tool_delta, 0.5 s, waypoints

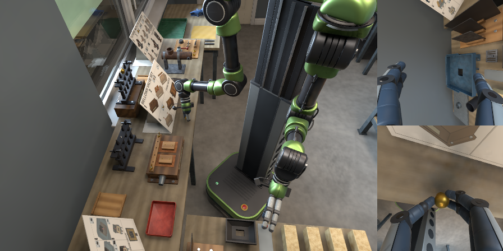R -82 1171 1042, -2 100 7, -22 -7 97, 18, tips 0 -17 144, 12 18 146, -12 19 147. L 218 879 289, -38 56 -74, 18 83 53, 126, tips 0 75 145, 12 -74 147, -12 -74 147. Base. Camera 1214, -5 77 64, 100 6 0

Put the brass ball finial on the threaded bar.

R567486426492517453485t500530484i500475489m500471487 L500500500i500500500m500500500 B500500500
